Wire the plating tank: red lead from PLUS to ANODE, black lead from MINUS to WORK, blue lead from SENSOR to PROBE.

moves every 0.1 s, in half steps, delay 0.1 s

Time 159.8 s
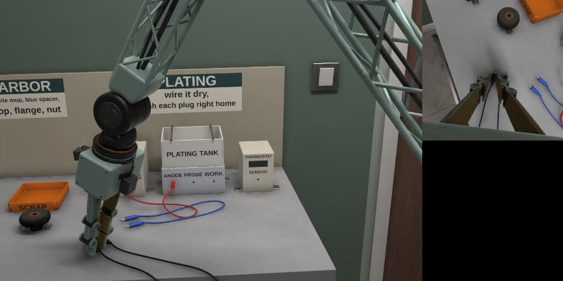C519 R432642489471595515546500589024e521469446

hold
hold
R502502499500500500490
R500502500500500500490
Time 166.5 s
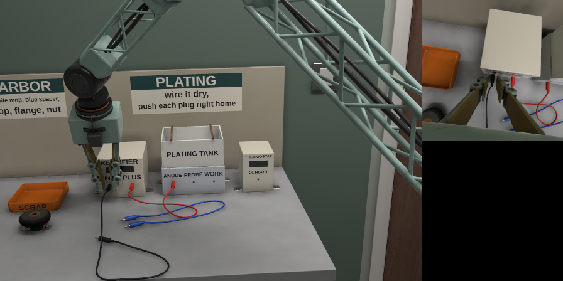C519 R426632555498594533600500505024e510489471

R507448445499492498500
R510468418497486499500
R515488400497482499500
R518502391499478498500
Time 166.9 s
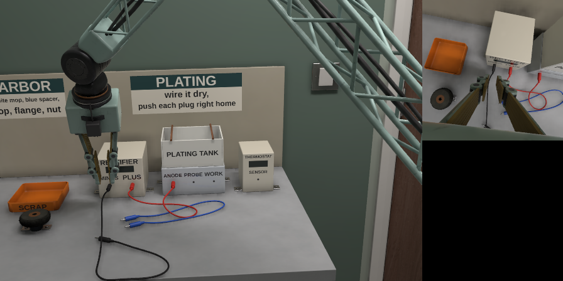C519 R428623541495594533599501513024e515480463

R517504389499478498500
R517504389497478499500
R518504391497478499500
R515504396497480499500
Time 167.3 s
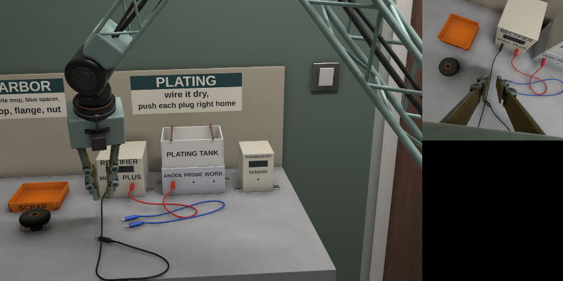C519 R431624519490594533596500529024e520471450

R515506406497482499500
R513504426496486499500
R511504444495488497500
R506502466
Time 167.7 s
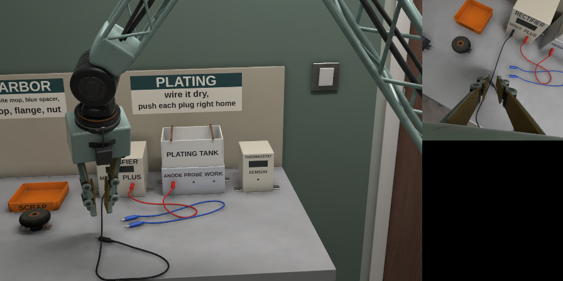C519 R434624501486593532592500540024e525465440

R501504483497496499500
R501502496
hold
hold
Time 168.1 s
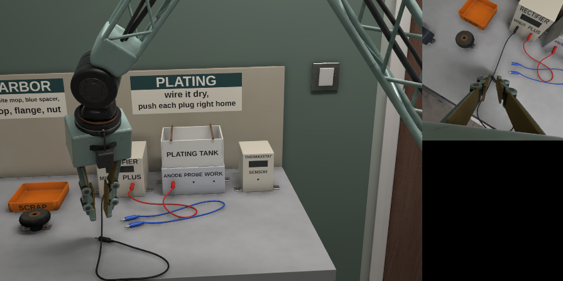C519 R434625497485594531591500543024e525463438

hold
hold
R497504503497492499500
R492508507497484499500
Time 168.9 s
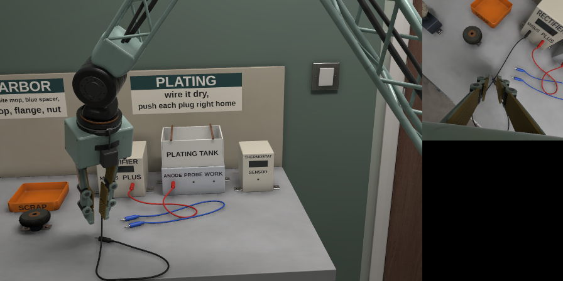C519 R432628500482595525579499561024e524465442

R480518515498460501500
R482520517498460501500
R482518515499460503500
R482516515501462504500
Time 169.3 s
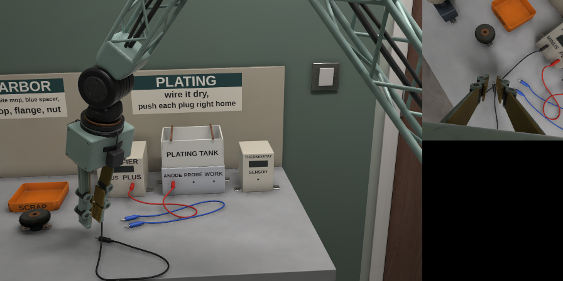C519 R427632503476595518559499581024e523468448

R486516513501466504500
R486520509501472504500
R491532505501482502500
R497542503501490502500
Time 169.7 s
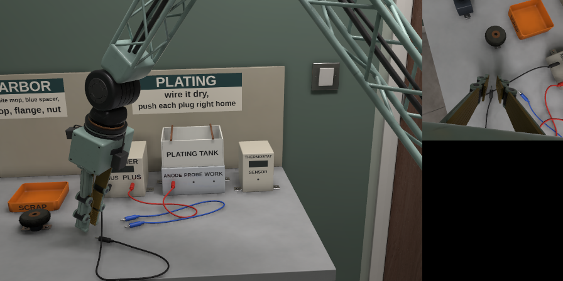C519 R424636505471595513540500592024e521471453

R509538497
R525522492
R532506487
R535502486
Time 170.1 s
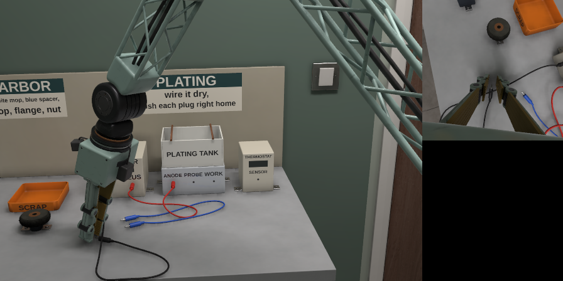C519 R427642504470595512537500593024e519473455

R535500486
R535500486
R530502488
R524502490
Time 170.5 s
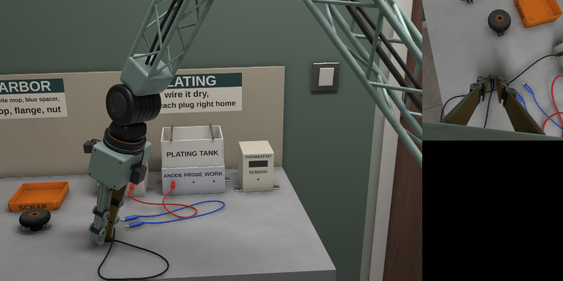C519 R434642501469594513537500593024e523470454

R515502495
R508502497
R502502499
R502502499
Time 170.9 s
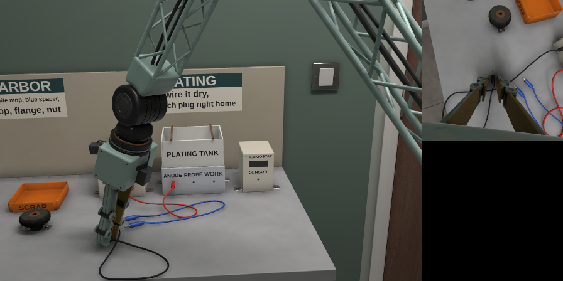C519 R437642500470594512537500593023e524469453

hold
hold
R502500499500490500500
R503500501500478500500
R503500503500474500500
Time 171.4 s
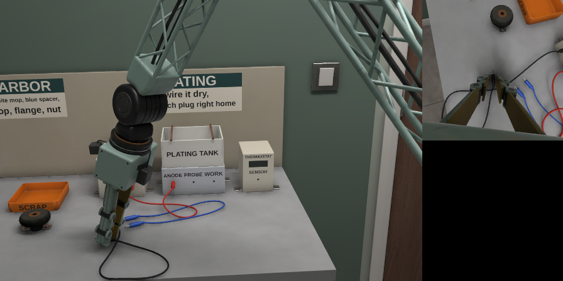C519 R437642500470595511533500594024e525469454

R501500504498476501500
R501500502500484500500
R500502500
hold
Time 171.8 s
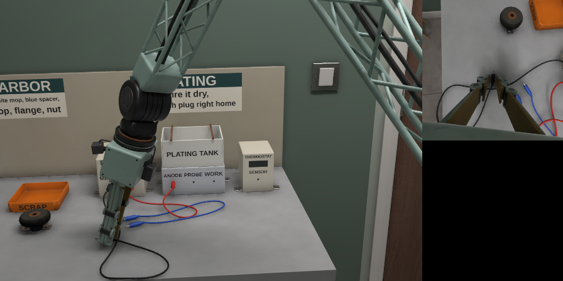C519 R438642501468595506519500598024e526469456

hold
hold
R501502502500500500476
hold
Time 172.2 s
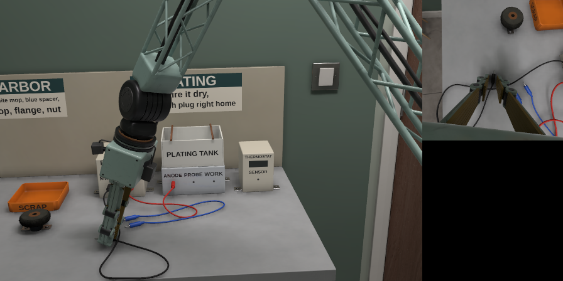C519 R438642501468595506519500598024e526469456

hold
hold
hold
hold
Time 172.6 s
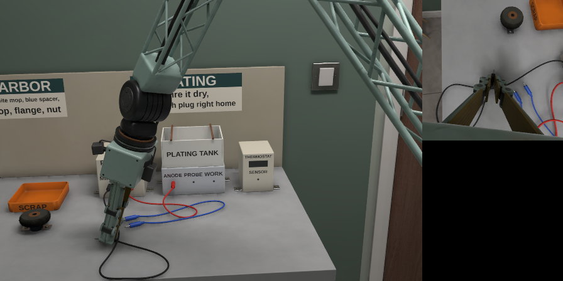C519 R438643501468595506519500598010e526469456

R500498500500502500500
R500486500500508500500
R500468500500516500500
R500450500499526498500
R501440502499532498500
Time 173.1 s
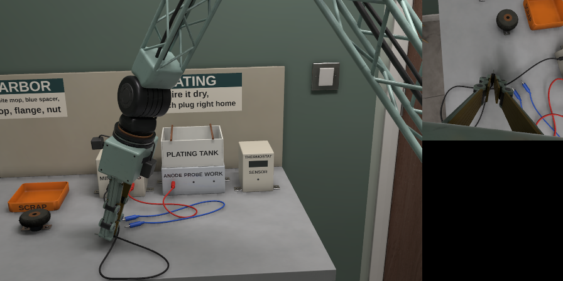C519 R438638501469595509527500596010e527468455

R511442509499536498500
R530448519500538500500
R552462535500540500500
R569474548501540497500
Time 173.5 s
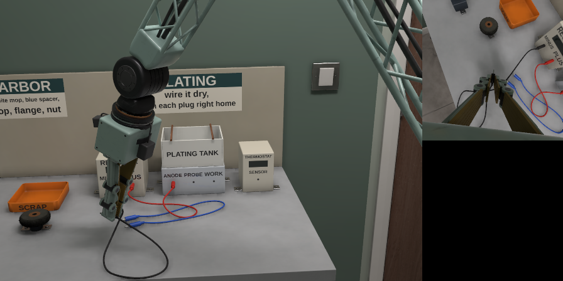C519 R442627503472595516551501586010e534462449

R579484558501540497500
R583488559501542497500
R587492559501542497500
R586494560501540497500
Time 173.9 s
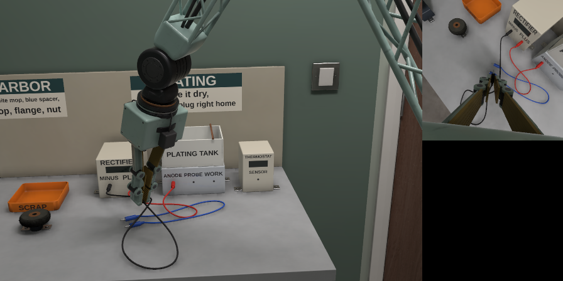C519 R458624515477595523573501568010e542458449

R586500560501540497500
R586504560501542496500
R587510559501542496500
R587514559501542496500
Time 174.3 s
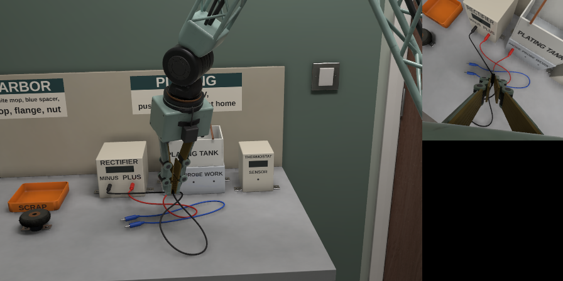C519 R475624527484595527589502545010e549456452

R586518560503540497500
R583520559503540495500
R574520557503536495500
R563522557503532497500
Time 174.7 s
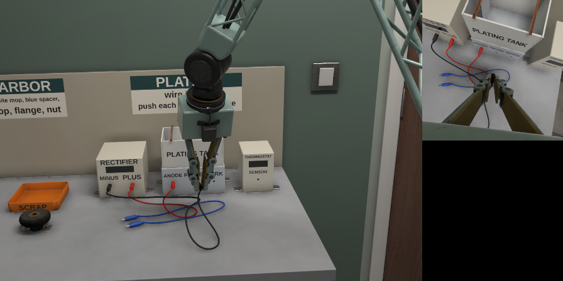C519 R493627539493595531598501518010e553456458

R542526556503522497500
R521526550
R506526542501504497500
R500520532
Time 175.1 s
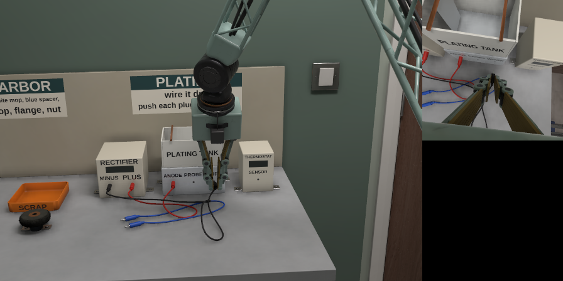C519 R501632549498595531600500506010e552460466

R498510518
R499504509
R499500503
hold
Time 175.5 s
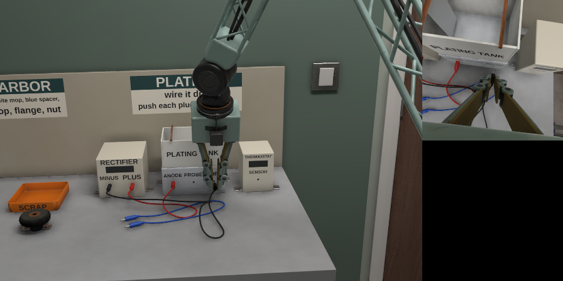C519 R500634553498595532600500505010e551462470

hold
hold
hold
hold
hold
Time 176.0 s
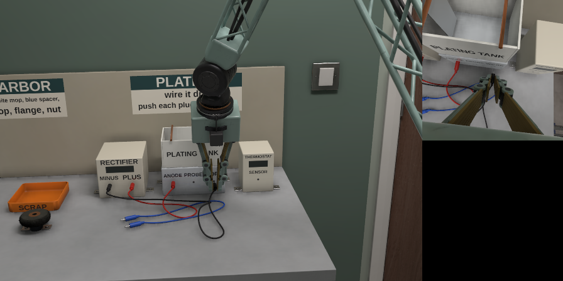C519 R500634553498595532600500505010e550462470

hold
R501502504
R500502506
R499502511
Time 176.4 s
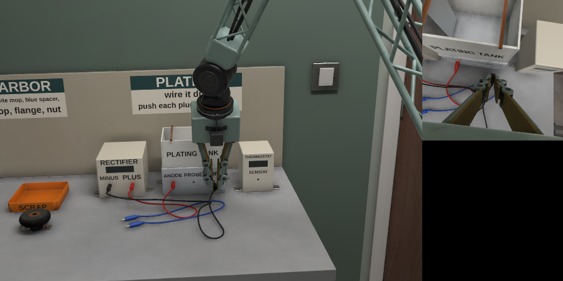C519 R500634553498595532600500505010e550462470

R499500511
R499500511
R499500511
R500500513
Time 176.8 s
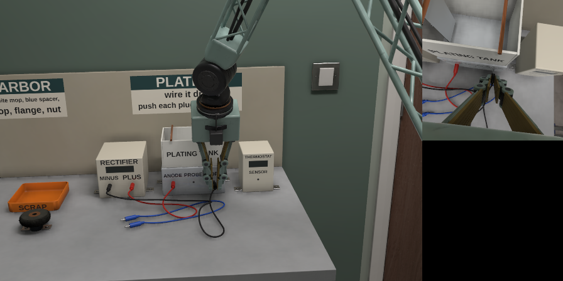C519 R500634555498595532600500505010e550463471

R500500513
hold
hold
R499500503
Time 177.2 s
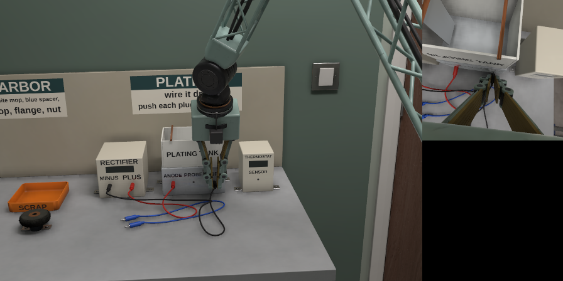C519 R500634557498595532600500506010e550464472

hold
hold
R499500511
R498500520
R498500526
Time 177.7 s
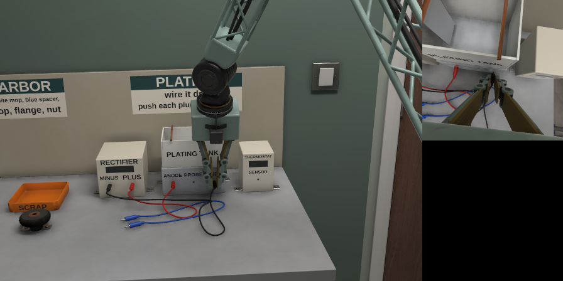C519 R500634557498595532600500506010e550464473

R499500528
R499500523
R498500520509502501513
R499502509
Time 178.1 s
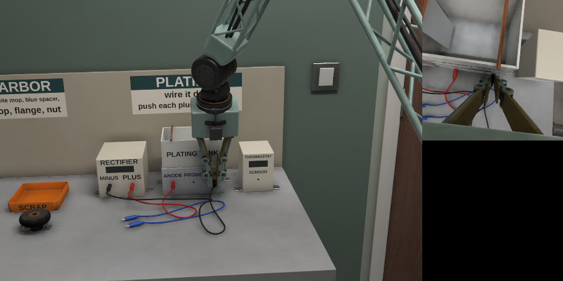C519 R500634559498596529600500506011e550465475

R500500500506500500500
R501502496
hold
hold
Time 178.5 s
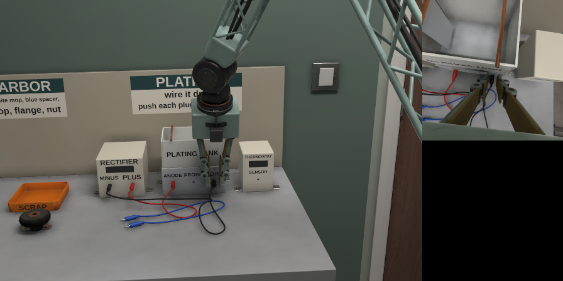C519 R500634560498595532600500505023e550464474

hold
hold
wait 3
R499500498
hold
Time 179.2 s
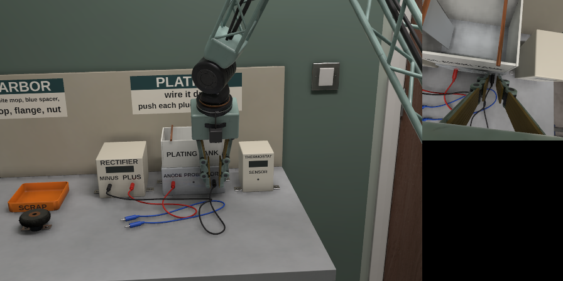C519 R500634559498595532600500505023e550464474

hold
hold
R500480494
R499458485500498500500
R489440474500490500500
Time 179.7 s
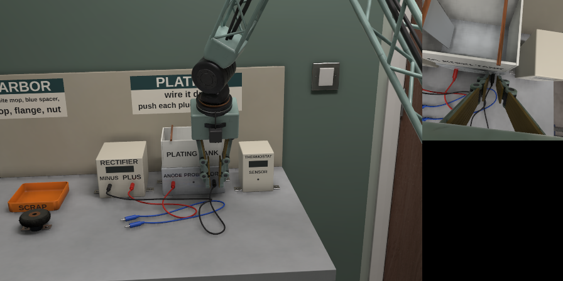C519 R500633559498595532600500505023e551464473

R474446467497482499500
R456468464495472497500
R446488465495466497500
R440504467496462499500
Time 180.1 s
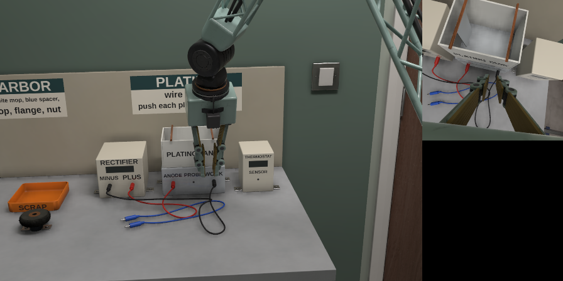C519 R495623553495595531599499517023e554458465

R440504465496460501500
R440504467496460501500
R440504465496460501500
R439504464497460503500
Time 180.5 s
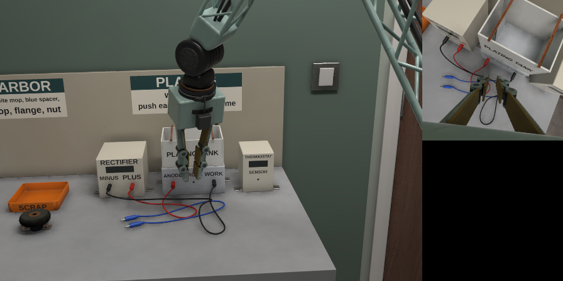C519 R483623546489596527590499543023e551459463

R442502465497460505500
R440502465497460505500
R440502465499460504500
R440504465500460506500
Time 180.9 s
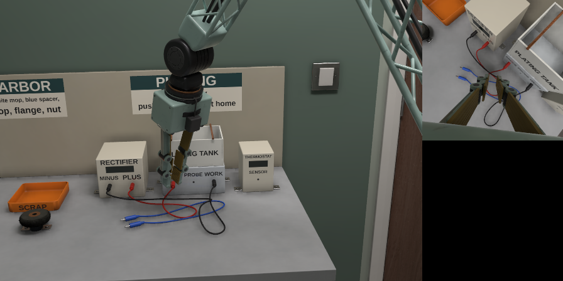C519 R470624539481596521574500567023e547460462

R442502465502462506500
R443504469502464506500
R448502471502466506500
R461502477502472506500
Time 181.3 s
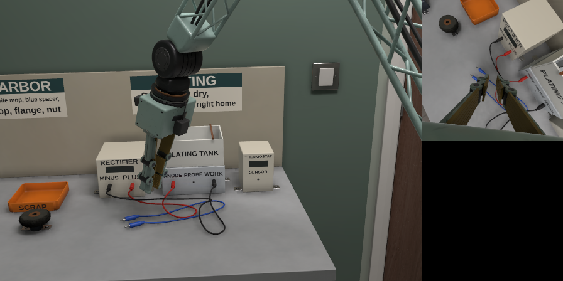C519 R458624531474595517554499584023e543462461

R470500481500480506500
R482500489499488504500
R491500497499494503500
R495500497
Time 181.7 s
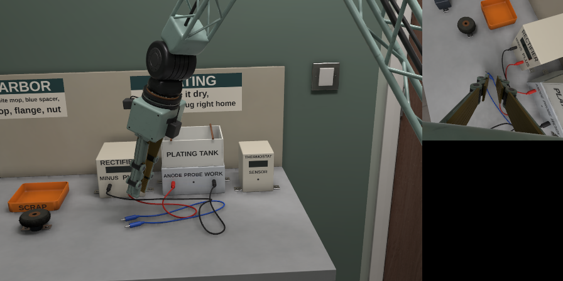C519 R452625528470594514540499592023e541462461

hold
R500500500
hold
hold
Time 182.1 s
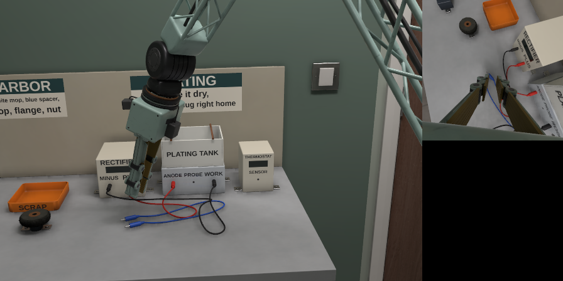C519 R451625527469594513539500592023e541463461

hold
R498504501500492500500
R498508501501484497500
R497514503501474497500
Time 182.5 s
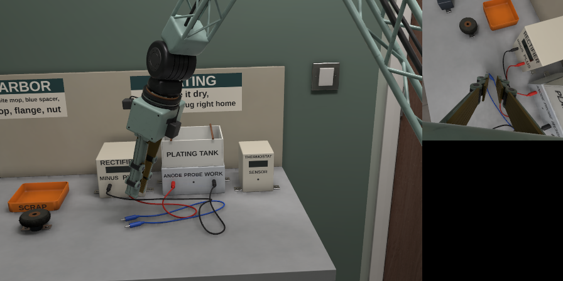C519 R451625527469594513538500593023e541463462

R496516501499468496500
R495518504499464496500
R494518502499464498500
R495518504499462498500
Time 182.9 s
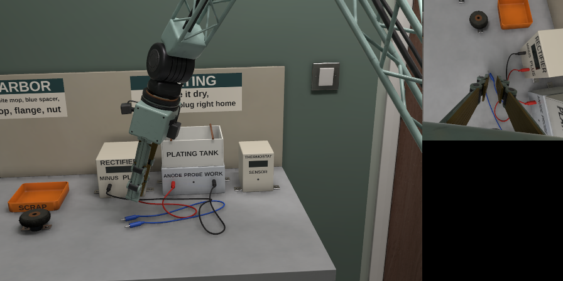C519 R450628528469595506517499599023e539466466

R497520503497462499500
R494520502498462501500
R496516501499464503500
R494516502499466503500
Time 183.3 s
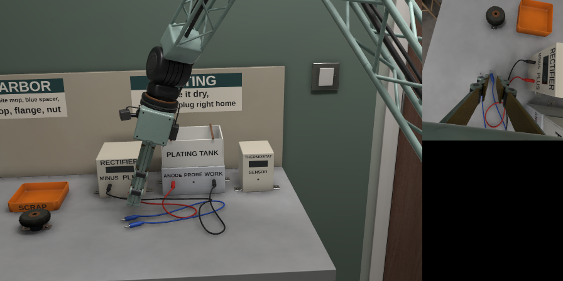C519 R449632529470595497490500599023e537470472

R495518504499466503500
R496516501499470503500
R497514503499474503500
R496520501499480503500
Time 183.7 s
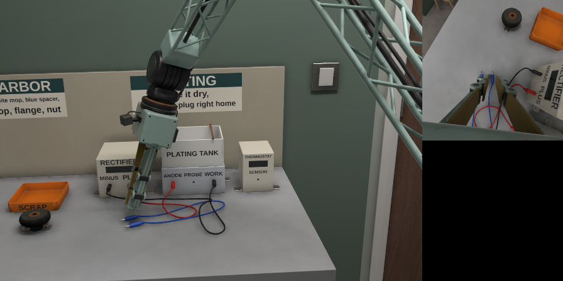C519 R448635529470595489466500594023e534474477

R498526501501486502500
R498530501
R500526500500498500500
R500518500
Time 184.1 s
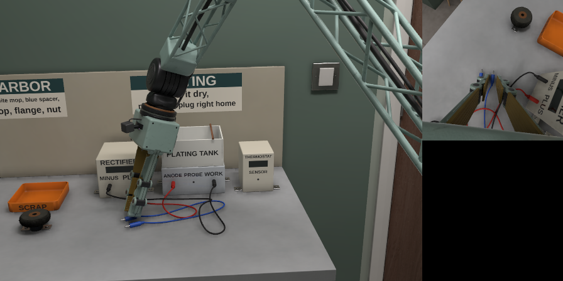C519 R448640529471595486456500590023e532478481

R500510500
hold
hold
hold
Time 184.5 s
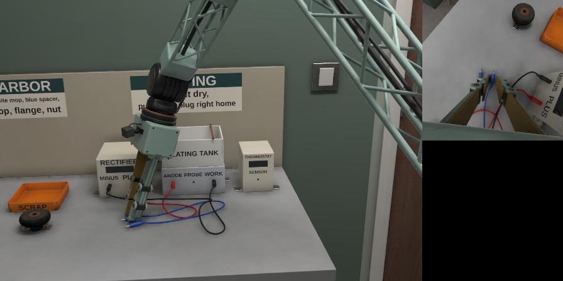C519 R448642529471595486456500590023e531479482

R500502500500500500490
R500502500500500500490
R500502500500500500490
R500502500500500500490
R500500500500500500487
hold
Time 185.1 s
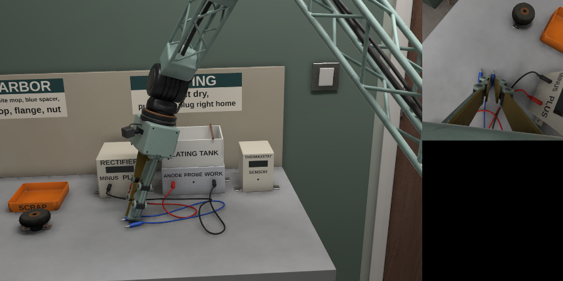C519 R448643529471595486456500590012e531479482

hold
hold
R500492500500504500500
R500478500500512500500
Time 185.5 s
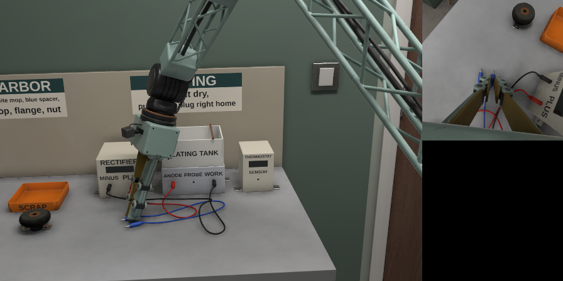C519 R448643529471595486456500590010e531479482

R500460500500520500500
R501444502500530500500
R507438502500534500500
R518442502501536497500
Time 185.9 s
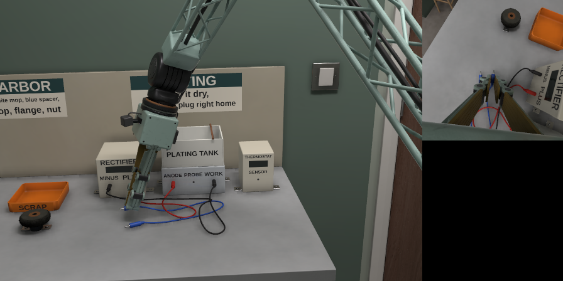C519 R448634529468594491472500596010e535474478

R532458506501538497500
R547474509499538496500
R560486514499538496500
R566490514499538496500
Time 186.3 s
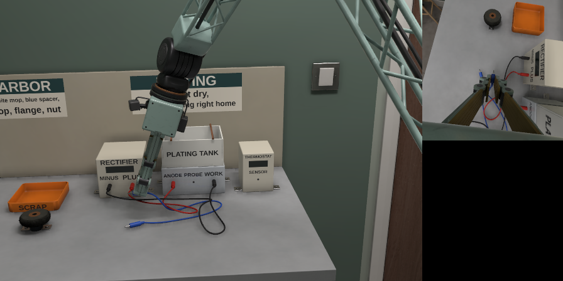C519 R456626531468595499499500600010e542466470

R568492513501538496500
R568492513501538496500
R566492514501538497500
R566492516501538497500
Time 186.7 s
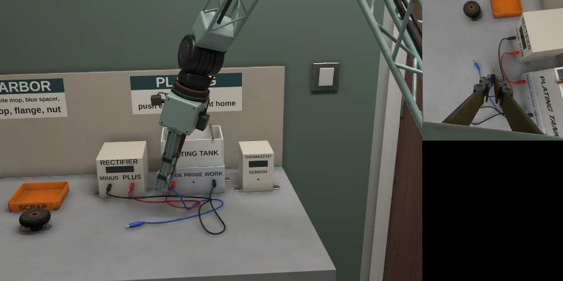C519 R469624534470595508526501596010e550461466

R568494513501538497500
R568494513501538497500
R568496513501538497500
R568498515501538497500
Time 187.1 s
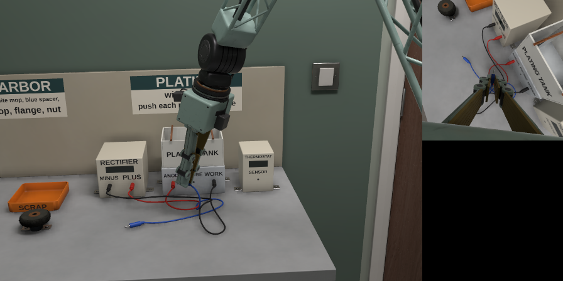C519 R483623536472595516551500586010e558456462

R568504513499540498500
R568504513499540498500
R568508515499538496500
R568510515498538494500
